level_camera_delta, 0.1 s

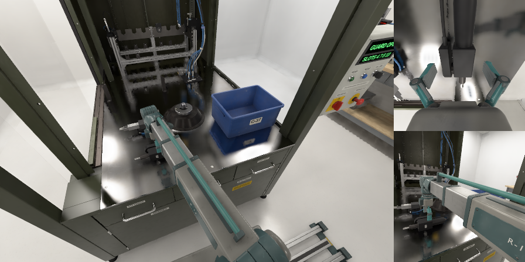R -227 717 639, 0 100 0, 39 0 -92, 96. Camera 801, 0 69 73, 100 0 0

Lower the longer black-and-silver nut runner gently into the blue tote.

R499502501500501500500
